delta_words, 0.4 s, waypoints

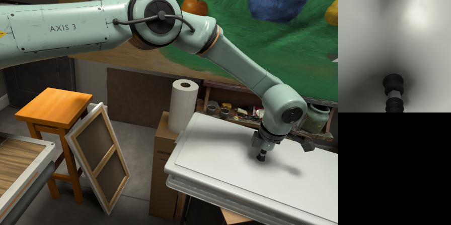R 320 476 471, 6 100 5, -25 6 -97, 0. Camera 1322, 6 58 81, 100 -10 0

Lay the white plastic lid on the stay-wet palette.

R right 4 near 1 tipaway 0
